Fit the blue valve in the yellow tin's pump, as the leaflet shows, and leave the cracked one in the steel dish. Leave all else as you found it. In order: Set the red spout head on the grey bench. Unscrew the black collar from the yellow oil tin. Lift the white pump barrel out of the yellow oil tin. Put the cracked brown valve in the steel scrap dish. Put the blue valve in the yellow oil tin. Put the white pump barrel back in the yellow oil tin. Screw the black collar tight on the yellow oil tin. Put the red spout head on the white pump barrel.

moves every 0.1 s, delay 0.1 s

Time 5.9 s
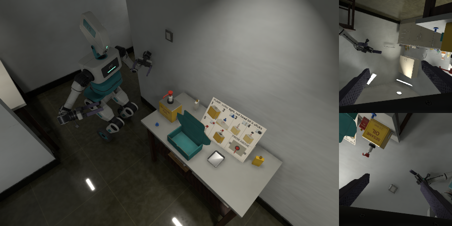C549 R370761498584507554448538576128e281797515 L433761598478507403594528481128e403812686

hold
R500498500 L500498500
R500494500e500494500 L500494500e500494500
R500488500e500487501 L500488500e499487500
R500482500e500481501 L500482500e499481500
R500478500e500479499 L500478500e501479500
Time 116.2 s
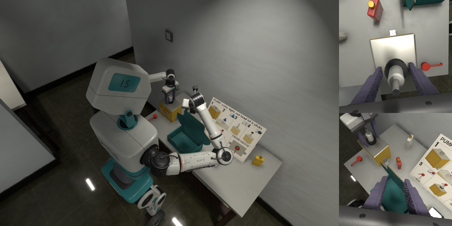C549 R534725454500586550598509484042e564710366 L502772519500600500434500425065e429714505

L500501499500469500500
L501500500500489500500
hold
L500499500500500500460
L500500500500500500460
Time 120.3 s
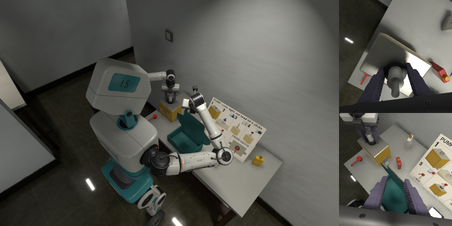C549 R534725454500586550598509484042e564710366 L502772518500600500598500483051e428708506

L500500500500514500500
L500500499500511501500
L500500499500510500500
L500500500500510500500
L500500500500498500500
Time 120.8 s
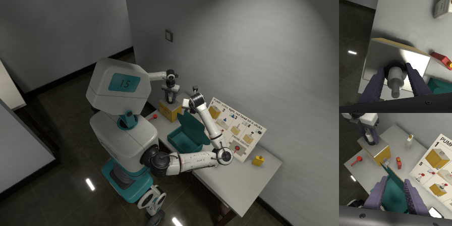C549 R534725454500586550598509484042e564710366 L502772519500600500592500460051e428708506

hold
hold
hold
hold
L500500499500509500500
L500500499500518500500
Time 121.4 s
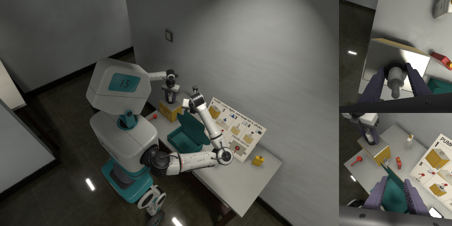C549 R534725454500586550598509484042e564710366 L502772519500600500592500461051e428708506

L499500499500523500500
L500500500500525500500
L500500500500520500500
L500500500500513500500
L500500500500509500500
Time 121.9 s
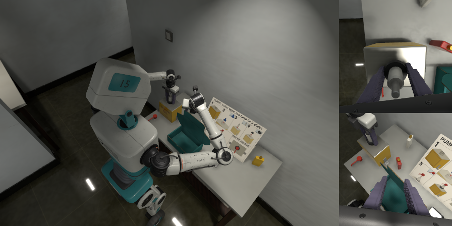C549 R534725454500586550598509484042e564710366 L502772518500600500574500433051e428707506

L500500501500509500500
L500500501500511500500
L500500500500498500500
hold
hold
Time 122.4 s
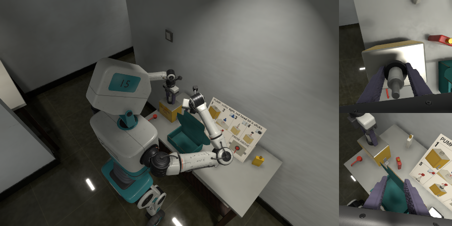C549 R534725454500586550598509484042e564710366 L502772519500600500568500427051e428707506

hold
hold
L499500499500499500519
hold
hold
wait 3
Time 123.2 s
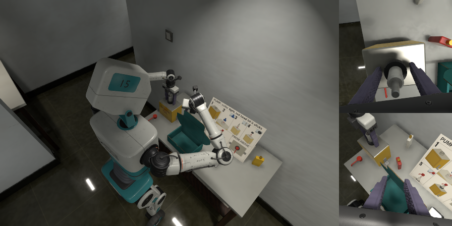C549 R534725454500586550598509484042e564710366 L502772518500600500570500429070e428707506

L500497501
L500486500
L500474500
L500466500
L500462500
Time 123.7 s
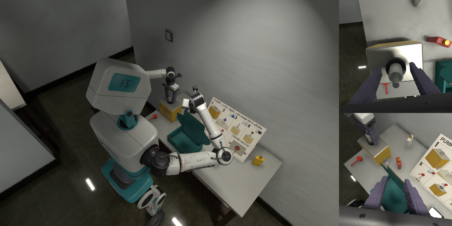C549 R534725454500586550598509484042e564710366 L502765518500600500570500429070e428705507

L500463499
L497470497501500499494
L489484494502500498500
L481500491504500496500
L474518487506501494500
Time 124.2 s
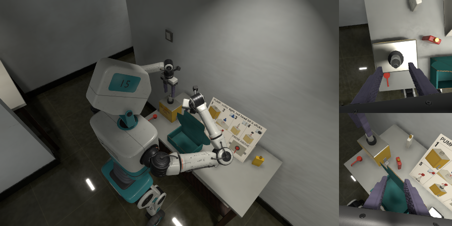C549 R534725454500586550598510484042e564710366 L499750517503600503570500429064e425697507

L469529483507502493500
L467533482507501492500
L468533482507501492500
L469535485507502492500
L471538488507502492500
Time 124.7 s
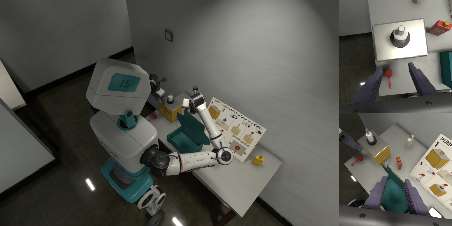C549 R534725454500586550598510484042e564710366 L482766508518597517569500427064e399706511

L474540491507501492500
L476541494507501493500
L479542498507502493500
L482541501507502493500
L485534501506501494500
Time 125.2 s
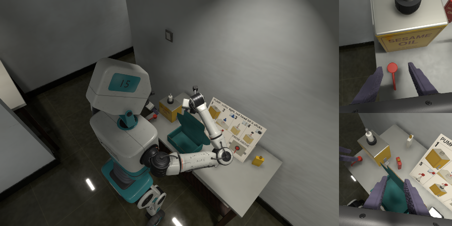C549 R534725454500586550598510484042e564710366 L469788505532590529567500425064e377714506

L490524501504501495500
L495511501
hold
L500500500
hold
L501503501
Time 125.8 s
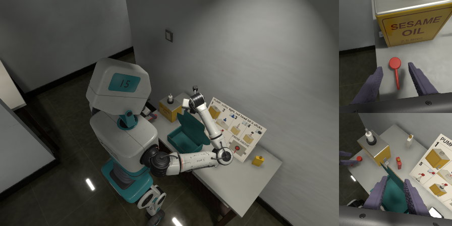C549 R534725454500586550598509484042e564710366 L465797506538587533566500425064e370717503

L504510504
L508517506
L509521508
L509522508
L508520507
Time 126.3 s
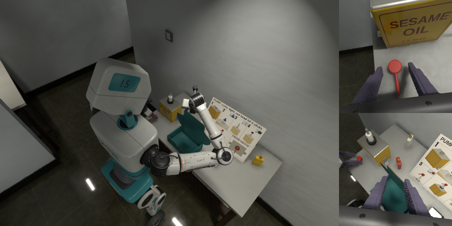C549 R534725454500586550598509484042e564710366 L469805508538587533566500425064e374721504

L506515506
L503508503
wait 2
L500499500500500500460
L500500500500500500460
L500500500500500500460
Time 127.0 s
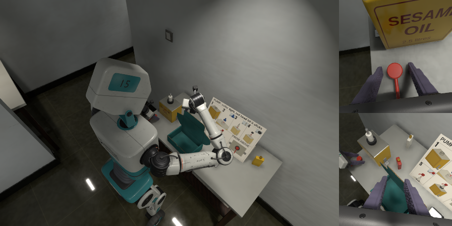C549 R534725454500586550598509484042e564710366 L471810510538587533566500425064e377724504

hold
L500500500500500500460
L500500500500500500490
L500500500500500500490
L500500500500500500490
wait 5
L500491500
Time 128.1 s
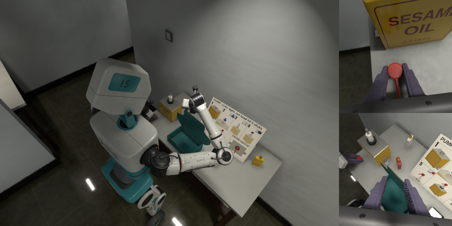C549 R534725454500586550598509484042e564710366 L471810510538587533566500425034e377724504

L500482500
L500477500
L500476500
L501470500e497485503
L501464500500499500500
